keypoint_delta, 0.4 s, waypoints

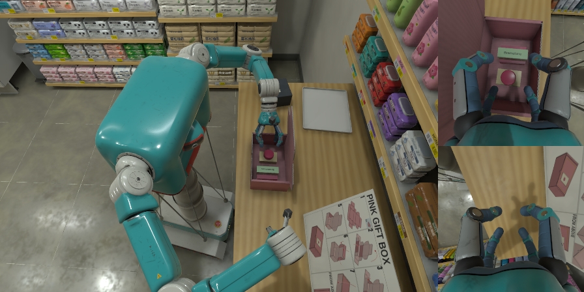R 139 859 185, 6 98 21, 48 16 -86, 44, tips 0 -29 123, 29 0 123, 0 29 123, -29 0 123. L 158 899 593, 2 76 -65, -71 -45 -55, 76, tips 0 45 123, 45 0 123, 0 -45 123, -45 0 123. Base. Camera 1891, -4 84 54, 100 5 0

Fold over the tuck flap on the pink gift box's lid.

R500500501497498505501500497t500499500i501500500m500500500r499500500 L499500500499499500500500500t500500500i501500500m500500500r500500500 B451493547
